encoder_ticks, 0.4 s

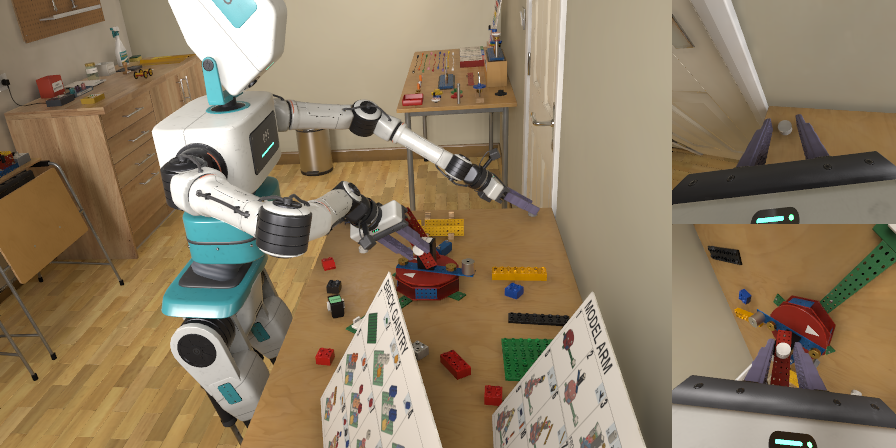R joints 88 41 -106 124 -141 50 -162, 481 -25 916, 54 45 -72, -84 20 -50, 36. L joints 79 31 -118 45 -143 23 85, 783 403 829, 79 21 -58, 26 -97 0, 44. Torso joints 364. Base. Camera 589 -1322 1607, -20 88 -42, 98 17 -10
3050,2511,841,3460,439,2614,207,36,2943,2396,710,2560,424,2313,3020,44,364,0,0,2048

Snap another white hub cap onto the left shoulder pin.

3050,2511,841,3460,439,2614,207,36,2920,2366,708,2495,451,2285,2997,44,364,0,0,2048
